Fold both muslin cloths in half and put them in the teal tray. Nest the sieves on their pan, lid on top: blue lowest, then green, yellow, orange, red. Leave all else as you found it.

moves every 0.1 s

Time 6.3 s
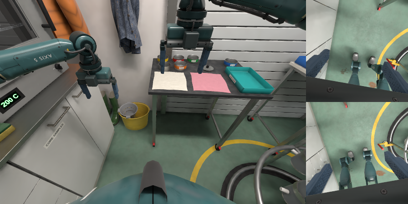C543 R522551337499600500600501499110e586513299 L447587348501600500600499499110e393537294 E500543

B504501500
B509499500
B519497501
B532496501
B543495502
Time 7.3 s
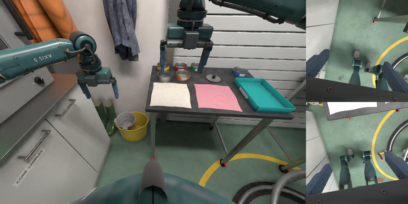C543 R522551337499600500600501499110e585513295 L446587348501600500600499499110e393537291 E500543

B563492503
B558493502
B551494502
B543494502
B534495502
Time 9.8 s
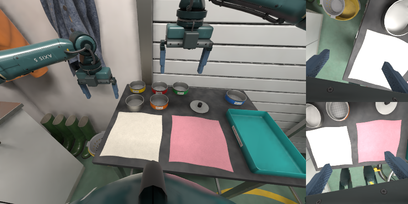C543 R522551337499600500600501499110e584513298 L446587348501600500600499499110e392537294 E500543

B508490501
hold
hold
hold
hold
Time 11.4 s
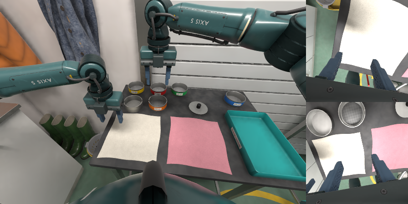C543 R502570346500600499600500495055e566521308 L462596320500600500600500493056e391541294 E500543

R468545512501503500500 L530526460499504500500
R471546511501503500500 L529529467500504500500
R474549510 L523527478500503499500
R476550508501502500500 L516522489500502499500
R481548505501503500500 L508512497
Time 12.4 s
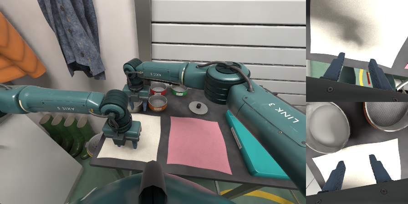C543 R482610353500600500599500487051e543544310 L476610305500600500599500487051e401548300 E500543

R500500500
hold
R500501500
R499505500 L499504499
R497510498 L499511498
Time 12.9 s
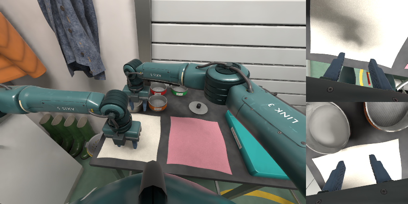C543 R482611353500600500599500487051e543544310 L475611305500600500599500487051e401549300 E500543

R495519496500499500500 L498520496500499500500
R494526495500498500500 L497525496500498500500
R495524496500498499500 L498523496
R497519498 L499518498500499500500
R499514499 L500514499
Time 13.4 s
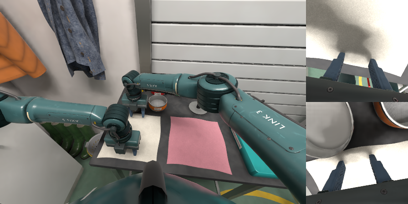C543 R479622351500600500599500489051e539551309 L475622303500600500599500489051e400555299 E500543

R500511500 L500511499
R500507500 L500507500
R500506500 L500505500
hold
hold
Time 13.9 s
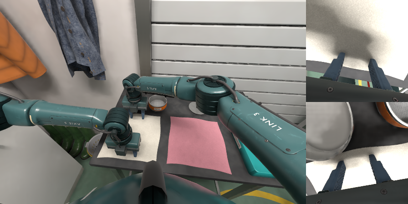C543 R479625351500600500599500489050e539552309 L474625303500600500599500489050e400556299 E500543

R500506500500500500494 L500506500499500500493
R500505500500500500490 L500506500499500500490
R501506500
R500506500499500499490 L499505500500500501490
R500506500499500499490 L499505500500500500490
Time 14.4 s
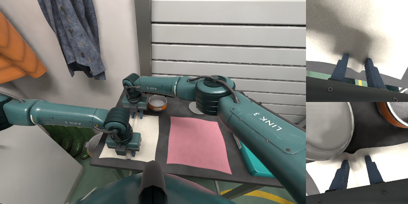C543 R479624351500600500599500489033e539552309 L475624303500600500599500489034e401556300 E500543

R501505499499500499490 L498504500500500500490
R502504499500500500490 L498504500500500501490
R502503500500500500490 L500503500500500501490
R502503500500500499490 L500502500500500500490
R500502500499500499490 L498502500500500500491
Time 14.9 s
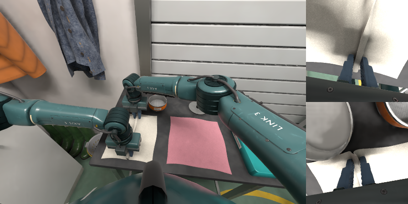C543 R479624351500600501599500489011e539552309 L475624303500600500599500489012e401556299 E500543

R500503500499500499493 L498503500500500500492
R501503500500500500495 L499503500500500501495
R501502500500500500495 L499502500500500501495
R501501500 L499501500499500500495
hold
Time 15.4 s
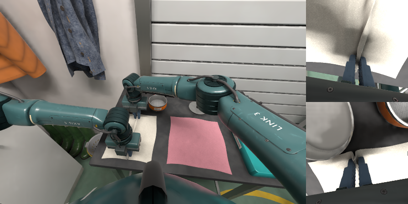C543 R479624351500600500599500489008e539552309 L475624303501600500599499489009e401556299 E500543

hold
hold
R501498500 L499498500
R501494500 L499494500
R500487500 L500487501
R500481500 L500481501
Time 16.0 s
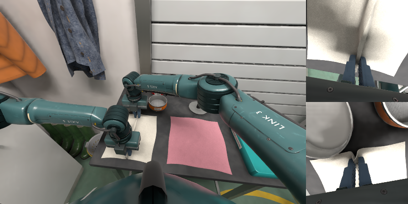C543 R479622351500600500599500489008e540550309 L474621303500600500599500489009e400555299 E500543

R500476500 L500475500500499500500
R500470500 L500470500
R500463500e503476501 L500463500e501478502
R500457500 L501457500e499474502
R500454500 L501455501
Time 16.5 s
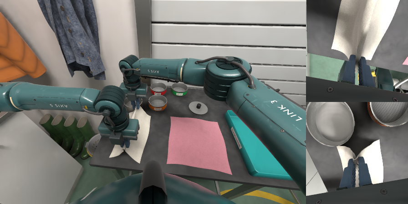C543 R479604351500600500599500489008e542539310 L474603303501600500599499490009e399545300 E500543

R499456500 L500456500
R500460501 L500460500
R500466500 L500465500
R500475500 L500475501
R500485500 L500485501
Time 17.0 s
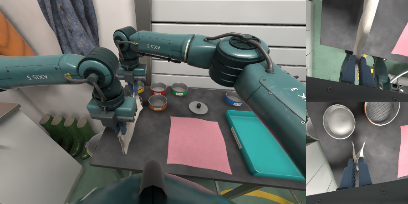C543 R479583351500600500599500490008e542529309 L474583303500600500599500489009e399535299 E500543

R499493500 L500494500
L500498500
hold
hold
hold
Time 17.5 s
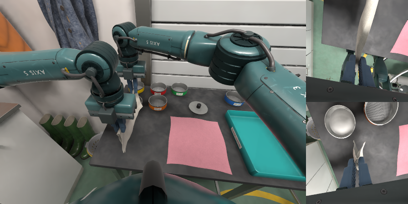C543 R479582350500600500599500490008e541528309 L474582303500600500599500489009e400534299 E500543

B501499497
B504495487
B508489473
B513483458
B517478446
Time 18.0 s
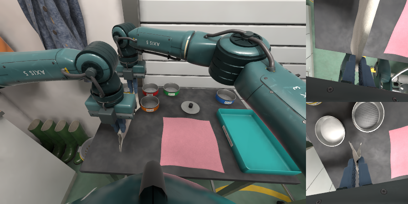C543 R479582351500600500599500490008e542528309 L474582303500600500599499489009e400534300 E500543

B520474436
B521471430
B521470428
B521471430
B520473434
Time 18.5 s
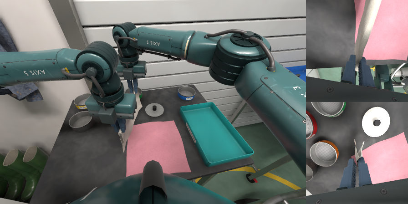C543 R479582351500600500599500490008e541528309 L474582303500600500599500489009e399534299 E500543

B517476441
B514480453
B510486466
L499500499 B506493481
hold
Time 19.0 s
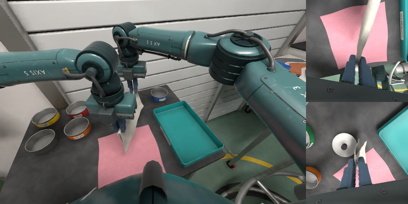C543 R479582350499600500599500490008e541528308 L474582303500600500599500489009e399534299 E500543

hold
hold
hold
hold
hold
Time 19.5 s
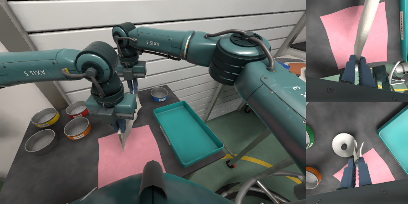C543 R479582350500600500599500490008e541528309 L474582303500600500599500489009e400534299 E500543

hold
hold
hold
hold
hold
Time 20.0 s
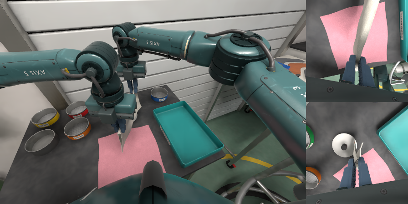C543 R479582350500600500599500490008e542528309 L474582303500600500599500489009e400534299 E500543

hold
hold
hold
hold
hold
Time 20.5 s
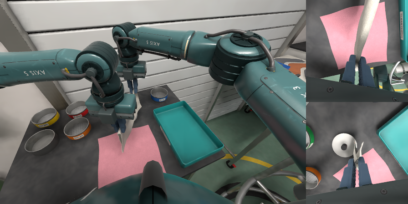C543 R479582350500600500599500490008e542528309 L474582303500600500599500489009e400534299 E500543

R502501499500499500500 L506501499500498500500
R505502498500497500500 L514503499500495500500
R510504497500494499500 L526506498500492499500
R513505496500492499500 L536507497500489499500
R516507495500490499500 L546509496501486498500
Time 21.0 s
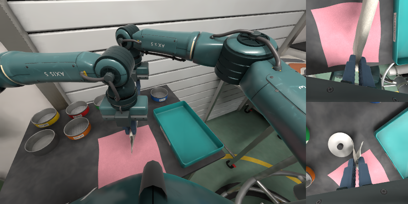C543 R483583349501600500600499497008e546529309 L485584302501600500600499501009e409534305 E500543

R519508494500488499500 L553511495501483498500
R521508494500487498500 L553511495501482498500
R523509494500486498500 L551511496501483498500e549499510
R526512493500484498500 L544510497500486498500
R529514494500483498500 L537511499500489498500
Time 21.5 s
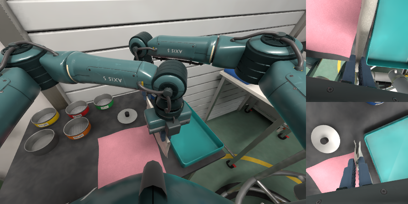C543 R495588346503600501597496523008e559529310 L511589299503600501595496531009e436534312 E500543

R531517497500487497500 L533514502501493497500
R531521500500491496500 L533518504502497496500
R530523504501496496500 L531521507502499495500
R529524508502499496500 L529523509502500495500
R528525510502500495500 L528525511502501496500
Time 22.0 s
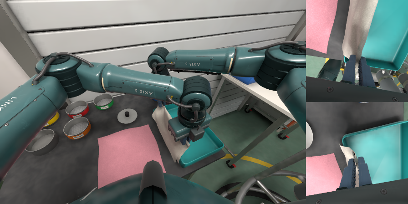C543 R511599347509599504592490537008e571534309 L529599302510599504592489537009e450540312 E500543

R527525510502500495500 L527524511502501496500
R525522510501500496500 L524522510502500496500
R523520509501500497500 L522520510502500496500
R522518509502500497500 L522518509502500496500
R523517509502500497500 L522517509502500497500
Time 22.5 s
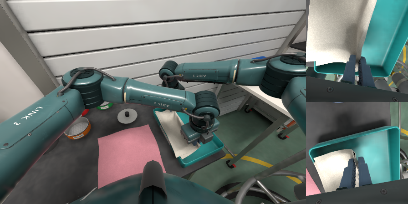C543 R525611352517598507591482536008e577539308 L542611307517598507591482536009e459548310 E500543

R522515509501500497500 L521516509501500497500
R520513509501500498500e505502499 L520513509
R518511508501500498500 L518511508501500498500
R517510507 L517510506
R515509505 L515508506
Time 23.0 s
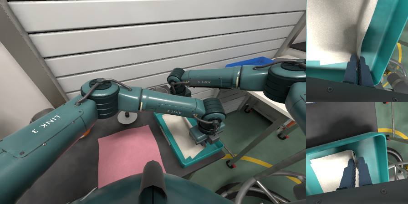C543 R535619356520598508591478536008e580542308 L553619311520598508591479536005e468553307 E500543

R513507505 L513506506
R509504504 L509504503500500499500
R505502502500500499500 L506503502
R502501501
hold
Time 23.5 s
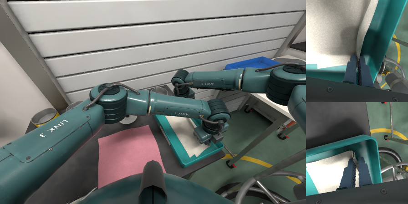C543 R540621358521597508591477536008e582543307 L558621313521598508591478536005e472555305 E500543

hold
hold
R500500500500500500520 L500500500500500500523
hold
hold
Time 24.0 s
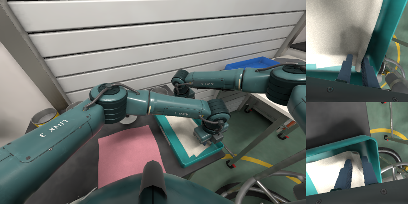C543 R540621358521597508591477536026e582543307 L557621313521598508591478536024e472555305 E500543

hold
hold
hold
R499495500 L499495500
R498487499 L498487499
R493475497 L493475497
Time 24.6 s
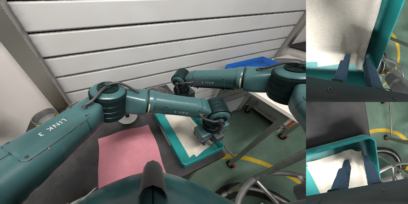C543 R539619358521597508591477536028e582541307 L557618313521597508591478536028e472553305 E500543

R487463495 L488463495
R476462491500500501500 L477463490500500501500
R462474484499501502500 L463474484499501502500
R453488480498502503522 L452487479498501504522
R450497479498502505500 L447497478498501505500
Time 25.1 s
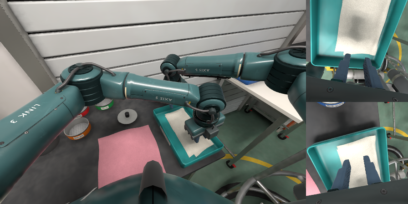C543 R524604351518598507592480535028e576535308 L542603306518598507591480535032e457544311 E500543

R451502479498501506500 L447503477498502505500
R450503478498501506500 L447505476497502506500
R450504478498502505500 L446505476497502506500
R450504479498502505500 L446504476497502506500
R450503479498502505500 L446503476497502506500
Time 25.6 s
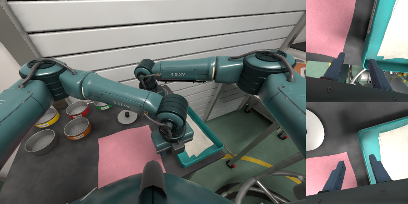C543 R497605340509600503594491533050e560538311 L513605294510599504594490533050e436542312 E500543

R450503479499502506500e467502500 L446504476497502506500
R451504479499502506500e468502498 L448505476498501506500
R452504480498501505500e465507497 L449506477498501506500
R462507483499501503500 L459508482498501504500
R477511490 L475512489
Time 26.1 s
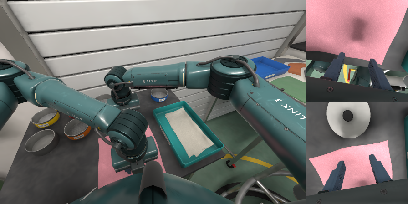C543 R471607329501600500595499530050e543541310 L486607283501600501595499530050e416542308 E500543

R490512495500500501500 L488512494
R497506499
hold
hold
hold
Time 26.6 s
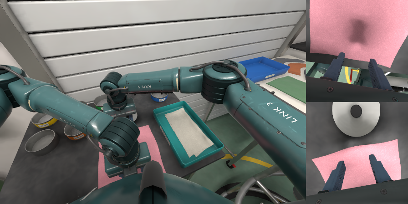C543 R469611328500600500595500530050e540543310 L483610282500600500595500530050e413543307 E500543

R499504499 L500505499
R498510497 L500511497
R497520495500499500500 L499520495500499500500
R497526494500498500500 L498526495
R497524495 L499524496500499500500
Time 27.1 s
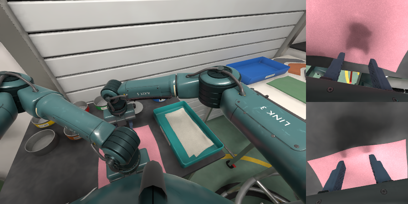C543 R467618326500600500595500531050e539547309 L483618280500600500595500531050e414549307 E500543

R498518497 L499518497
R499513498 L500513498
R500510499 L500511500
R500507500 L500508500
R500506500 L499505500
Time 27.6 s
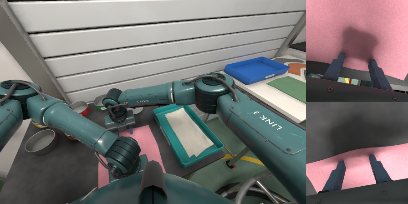C543 R467625326500600500595500532050e537550309 L483625279500600500595500532050e415553307 E500543

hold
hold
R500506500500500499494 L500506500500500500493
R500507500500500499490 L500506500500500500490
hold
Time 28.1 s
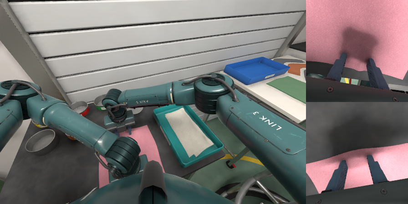C543 R466625326499600500595501532042e537550309 L483625280500600501595499532043e415553307 E500543

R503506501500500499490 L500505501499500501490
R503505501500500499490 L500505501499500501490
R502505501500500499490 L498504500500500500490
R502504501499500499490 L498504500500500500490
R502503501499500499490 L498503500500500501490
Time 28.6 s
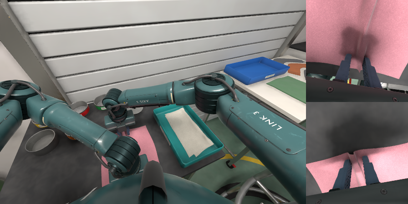C543 R467624325499600500595501532020e537550309 L483625279500600500595500532021e415553307 E500543

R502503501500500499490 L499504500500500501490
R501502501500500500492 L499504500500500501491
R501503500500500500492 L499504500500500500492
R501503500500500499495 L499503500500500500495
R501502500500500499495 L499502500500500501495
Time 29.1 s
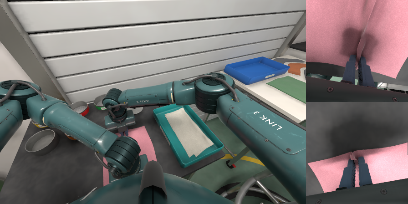C543 R467624325500600500595500532009e537550309 L483625279500600500595500532007e415553307 E500543

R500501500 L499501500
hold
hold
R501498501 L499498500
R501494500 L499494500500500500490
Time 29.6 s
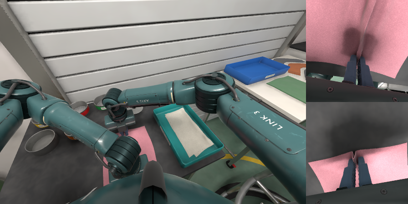C543 R467624325500600500595500532008e537550309 L483624279500600500595500532004e415553307 E500543

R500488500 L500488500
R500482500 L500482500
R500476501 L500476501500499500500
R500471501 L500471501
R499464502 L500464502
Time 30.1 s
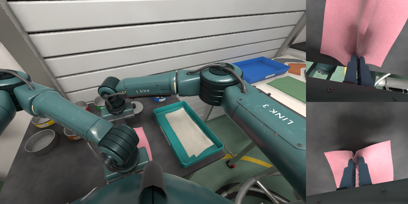C543 R467611325500600500595500532008e539544309 L483611280500600500595500532004e414546307 E500543

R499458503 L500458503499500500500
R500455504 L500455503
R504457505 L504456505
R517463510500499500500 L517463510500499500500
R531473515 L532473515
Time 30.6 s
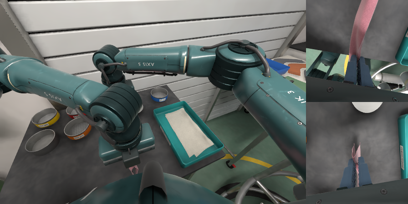C543 R472589329500600500594500533008e543532310 L487589283500600500594500533004e415533307 E500543

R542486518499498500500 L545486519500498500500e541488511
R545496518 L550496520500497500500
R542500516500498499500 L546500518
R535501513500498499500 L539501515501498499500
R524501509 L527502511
